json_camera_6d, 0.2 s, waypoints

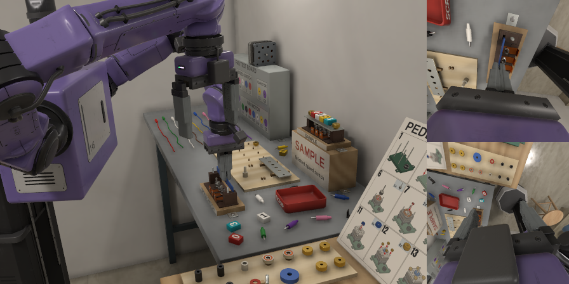R -7 -34 758, 7 94 35, -77 27 -58, 94. L 31 86 1126, 6 93 35, -96 15 -25, 2. Base. Camera 545, -6 -94 -35
{"right": {"position": [-0.007, -0.034, 0.758], "rotation": [0.635, 0.228, -0.738, -0.770, 0.268, -0.579], "gripper": 0.094}, "left": {"position": [0.031, 0.086, 1.126], "rotation": [0.285, 0.325, -0.902, -0.957, 0.152, -0.248], "gripper": 0.002}, "base": [0.000, 0.000, 0.000]}

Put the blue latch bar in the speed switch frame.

{"right": {"position": [-0.007, -0.034, 0.758], "rotation": [0.635, 0.228, -0.738, -0.770, 0.268, -0.579], "gripper": 0.094}, "left": {"position": [0.032, 0.087, 1.124], "rotation": [0.285, 0.317, -0.905, -0.957, 0.151, -0.249], "gripper": 0.000}, "base": [0.000, 0.000, 0.000]}
